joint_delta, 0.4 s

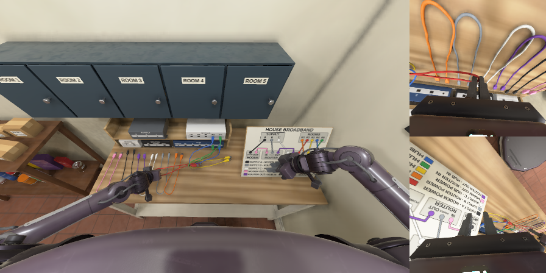R joints -22 62 12 118 -67 -15 56, 402 -308 185, 32 32 -89, -70 72 1, 25. L joints 1 60 -49 109 -3 -48 80, 435 278 57, 57 8 -82, -15 99 0, 4. Torso joints 785. Base. Head 0 52. Camera 129 -1 769, 61 0 -79, 0 -100 0

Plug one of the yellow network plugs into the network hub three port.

L432578496521570541523496
